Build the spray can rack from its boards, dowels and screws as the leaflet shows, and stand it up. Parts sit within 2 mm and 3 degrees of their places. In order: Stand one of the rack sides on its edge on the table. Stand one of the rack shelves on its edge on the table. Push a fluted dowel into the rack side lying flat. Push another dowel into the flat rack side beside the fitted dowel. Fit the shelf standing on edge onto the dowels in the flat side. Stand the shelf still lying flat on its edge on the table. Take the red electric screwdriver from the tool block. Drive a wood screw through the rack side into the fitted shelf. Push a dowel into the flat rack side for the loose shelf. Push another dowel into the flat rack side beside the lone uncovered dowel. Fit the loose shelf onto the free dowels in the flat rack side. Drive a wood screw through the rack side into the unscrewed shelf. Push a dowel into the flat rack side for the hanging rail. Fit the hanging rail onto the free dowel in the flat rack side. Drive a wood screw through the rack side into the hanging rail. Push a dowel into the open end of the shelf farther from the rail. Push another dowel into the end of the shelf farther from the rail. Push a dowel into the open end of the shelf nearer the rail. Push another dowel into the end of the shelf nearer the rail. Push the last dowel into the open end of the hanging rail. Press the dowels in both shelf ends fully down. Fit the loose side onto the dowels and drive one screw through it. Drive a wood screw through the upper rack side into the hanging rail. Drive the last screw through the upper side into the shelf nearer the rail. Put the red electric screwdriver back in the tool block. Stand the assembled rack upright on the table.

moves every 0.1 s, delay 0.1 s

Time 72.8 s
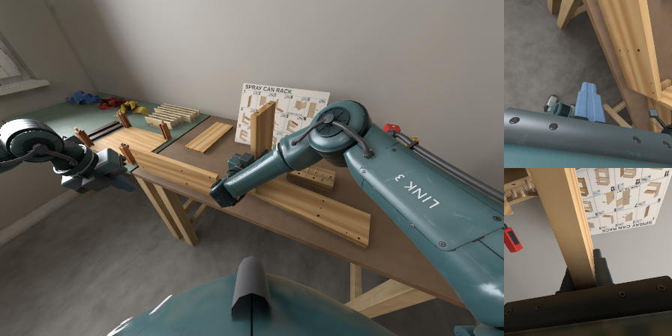C541 R505585367550500587413499550018e532535309 L411590328518593532587470539000e362540247 E500542

hold
R500513499
R500508499
R500504500
R500501500498500501522
R500500499
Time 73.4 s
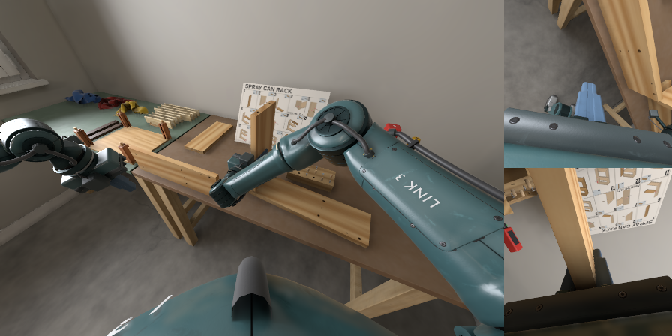C542 R505585367550500587413499550018e532535308 L411590328518593532587470539000e362539246 E500542

hold
R500499500
R500500501500500500500
hold
R499500498
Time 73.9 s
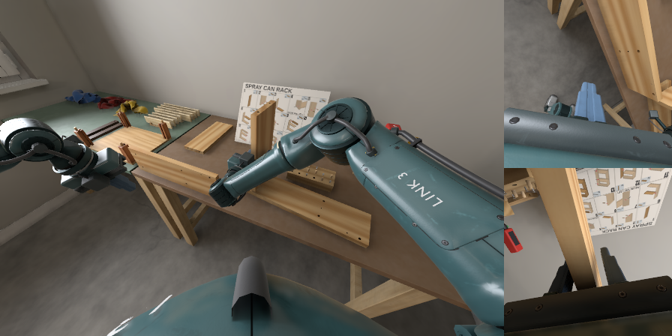C542 R505585366550501587413499550040e532534308 L411590328518593532587470539000e362539246 E500542

R494500491
R489500481
R481500469
R476500459499500500500e480499493
R474502454493498502500e480491492
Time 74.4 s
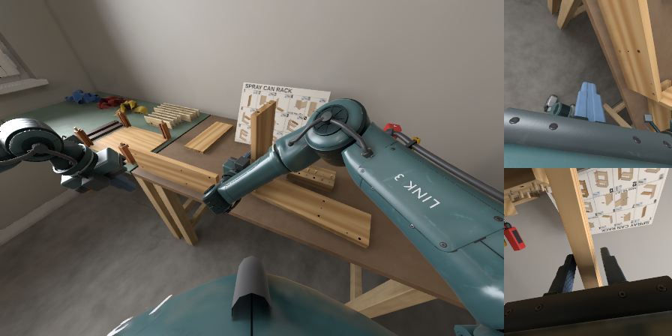C542 R500585359550501587413499550040e529534307 L411590328518593532587470539000e362539246 E500542

R475503454486495504500e488485494
R478505455480493505500
R483507458477492506500
R494508466475492507500
R506508476474491507500e534483508
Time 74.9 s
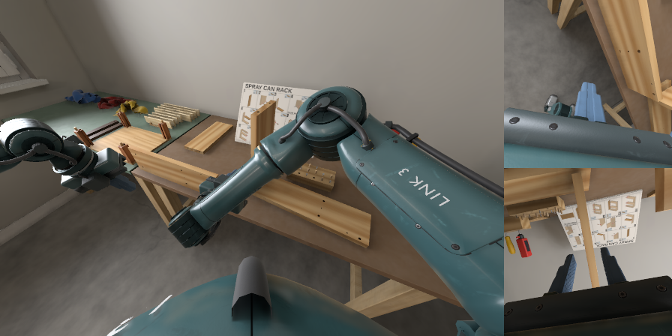C542 R489587335541527587409505541040e526529305 L411590328518593532587470539000e362539246 E500542

R522509488474491507500e547475507
R535510496474491507500e565477506
R544511502474492507500e580486503
R547510504474491507500e589498496
R547509505475491507500e589506488
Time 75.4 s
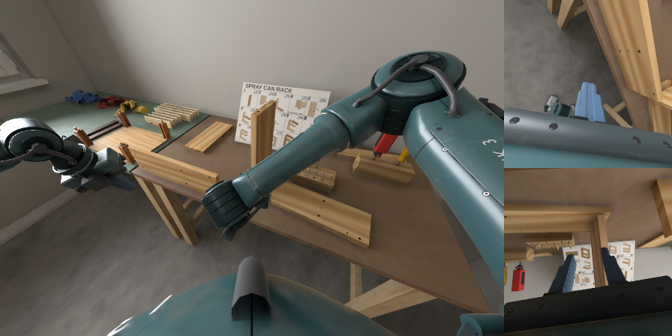C542 R501591329522568570403508522040e553519308 L411590328518593532587470539000e362539246 E500542

R547509504476492506500e581508480
R543508503478493506500e568504475
R537506503481493505500
R529504502484494504500
R523503502488496503500
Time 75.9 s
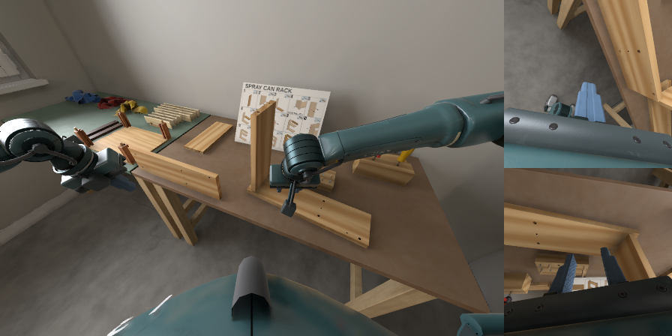C542 R523595331505592539400503505040e592522299 L411590328518593532587470539000e362539246 E500542

R516503501492497502500
R510502500495498501500
R505501500497499500500
hold
hold
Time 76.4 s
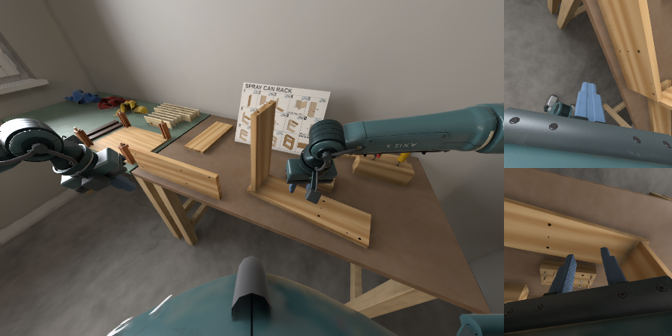C542 R531596332500597526400500499040e600524294 L411590328518593532587470539000e362539246 E500542

hold
B501501497
B502504490
B503507479
B504511467
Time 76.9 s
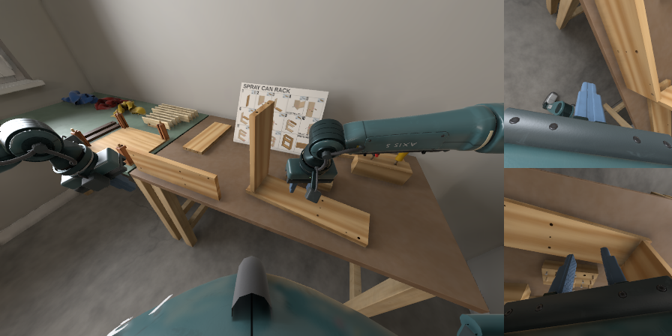C542 R531596332500597526400500500040e600524294 L411590328518593532587470539000e362539245 E500542

B506515456
B508518446
B510521438
B511523431
B512525425
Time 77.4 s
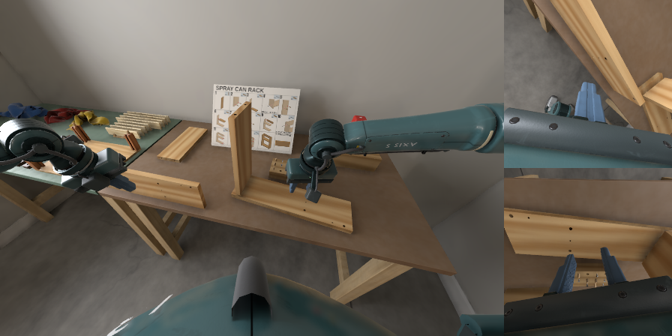C542 R531596332500597526400500500040e599524296 L411590328518593532587470539000e363539242 E500542

B513526421
B513527419
B513527417
B513527418
B513526421
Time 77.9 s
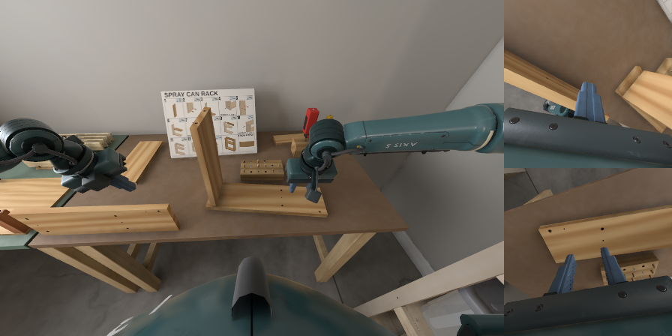C542 R531596332500597526400500500040e599524296 L411590328518593532587470539000e363539242 E500542

B512525425
B511523430
B510521439
B508518446
B506514457
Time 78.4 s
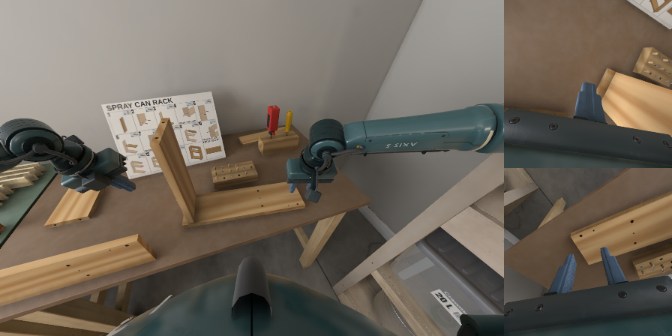C542 R531596332500597526400500500040e599524295 L411590328518593531587470539000e363539243 E500542

B505511467
B503507478
B501504489
hold
hold
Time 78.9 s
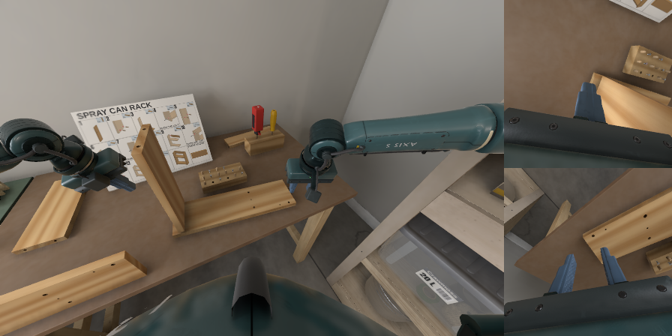C542 R531596332500597526400500500040e600524294 L411590328518593532587470539000e362539246 E500542

hold
hold
hold
L489503499498496500540
L475508499497491500540
L459513499495486500540
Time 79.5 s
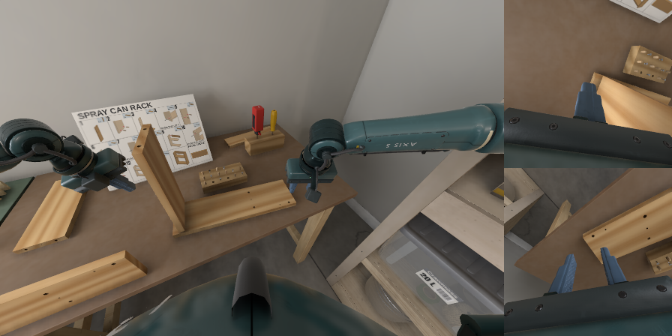C542 R531596332500597526400500500040e600524294 L410590328517593531586470541002e362539246 E500542

L449516498493482500540
L444517497492480500540
L444517497492480500540
L443518497492480501540
L443518497492480501540
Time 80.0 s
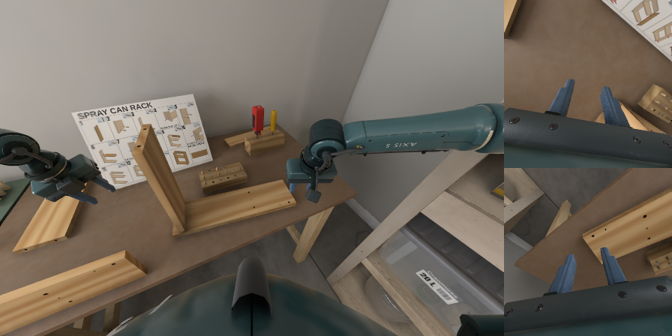C542 R531596332500597526400500500040e600524294 L385598327509597524569477568047e362540241 E500542

L444517497492480501540
L444517497492480501540
L444517497492480501534
L445517497493480500500
L450515497494482501500
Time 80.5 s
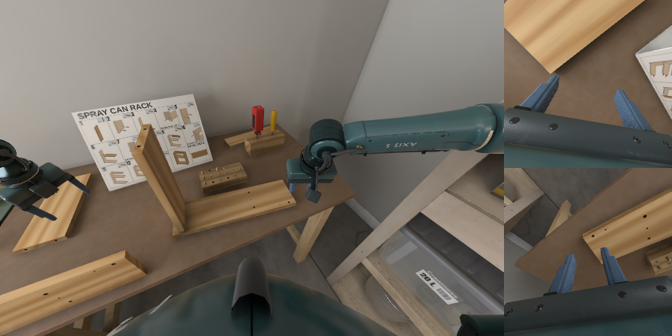C542 R531596332500597526400500500040e600524294 L355607325502599511540489591092e362541245 E500542

L456513497494484501500e505503523
L464510498495487501500e506502523
L472507500496490501500
L481506500497493501500
L488504500498495500500
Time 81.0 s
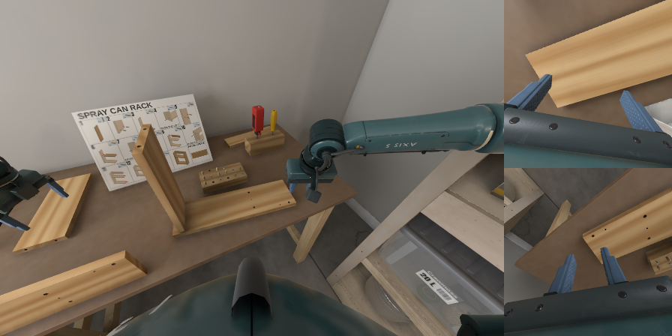C542 R531596332500597526400500500040e600524294 L333614324500600501513499599108e366544258 E500542

hold
L498500499
hold
hold
L500505501
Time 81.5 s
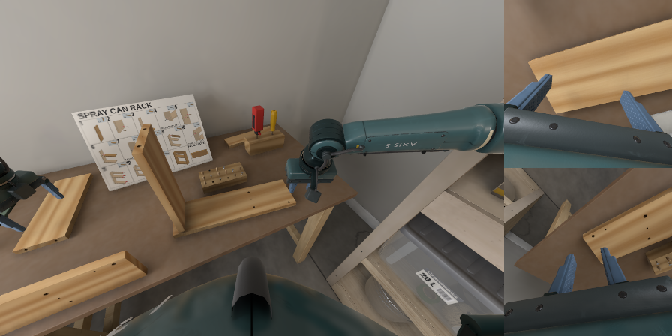C542 R531596332500597526400500500040e600524294 L331615324500600500510500599108e366544260 E500542

L500511502
L500518503500501500500
L500522503501502500500
L500520501
L500515500
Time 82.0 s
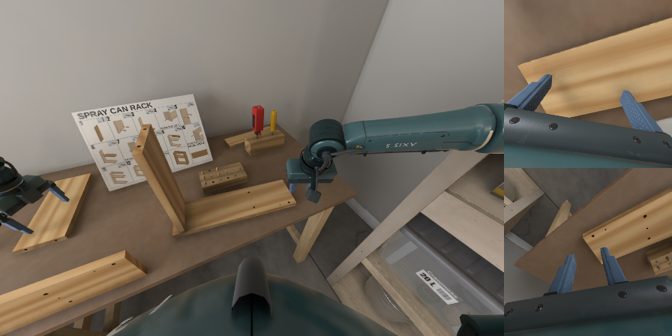C542 R531596332500597526400500500040e600524294 L331621325500600500511500599108e367547262 E500542

L500508501
L501509501
L505509500
L510509499500499500500
L516509498500494500500
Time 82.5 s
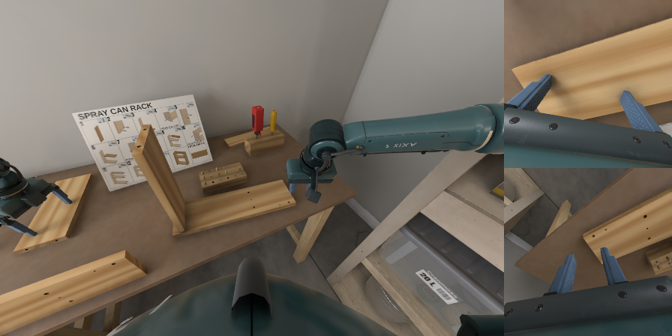C542 R531596332500597526400500500040e599524294 L331623325500600500512500599108e367548263 E500542

L515509497500489500500
L515509497500485500500
L516509497500483500500
L518509498500482500500
L519509498501481499500
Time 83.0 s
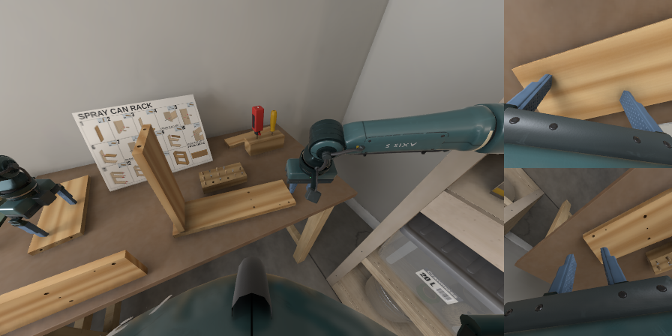C542 R531596332500597526400500500040e599524294 L338623325500600500493500600108e365546258 E500542

L520509499501481499500
L520509499501482499500
L514509499501485500500
L509509498500490501500
L504509499500495501500
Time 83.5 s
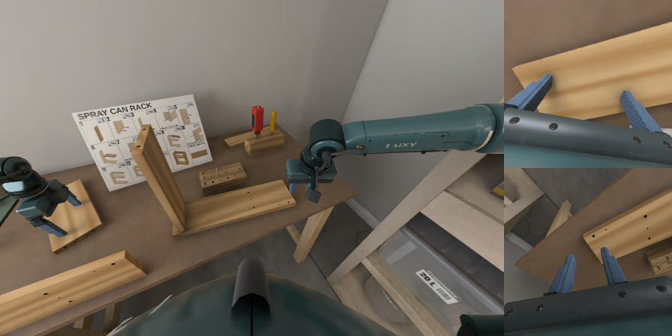C542 R531596332500597526400500500040e599524294 L347623324501600500464500593108e364545255 E500542

L502509499501498500500
hold
hold
L505509499500496500500
L509509499500493500500
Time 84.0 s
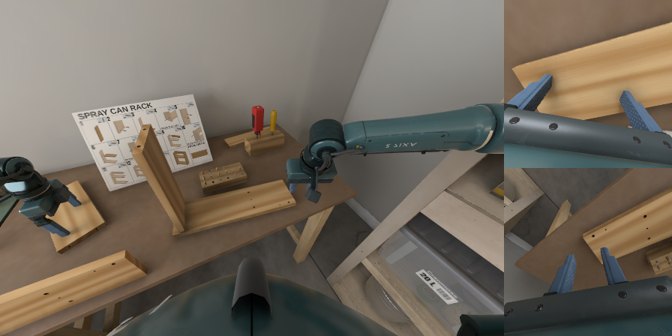C542 R531596332500597526400500500040e599524294 L348623324500600500460500592108e364545254 E500542

L514509498500488501500
L516509498500485500500
L519509499500483500500
L520509499500482500500
L519509499500482500500
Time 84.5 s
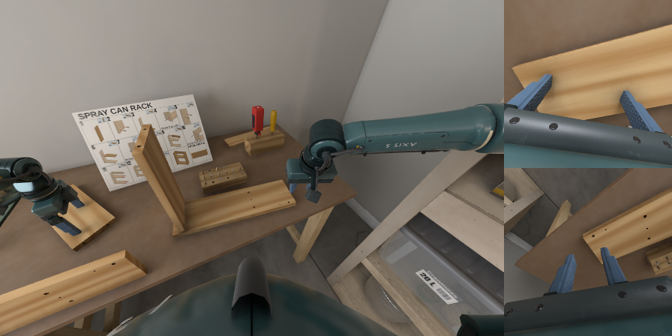C542 R531596332500597526400500500040e600524294 L355623324501600500443500582108e364545253 E500542

L517509498500483500500
L512509498500486500500
L507509498500490500500
L504509499
hold
